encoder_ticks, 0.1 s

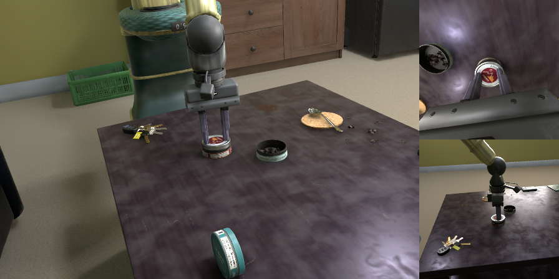R joints -7 68 -12 72 16 41 -5, 666 7 42, 1 -1 -100, -7 -100 1, 34. Torso joints 357. Camera 1437 -159 419, -88 17 -44, 24 96 -11
1968,2821,1916,2869,2226,2511,1990,34,357

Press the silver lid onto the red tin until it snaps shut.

1970,2838,1916,2850,2225,2519,1992,34,357
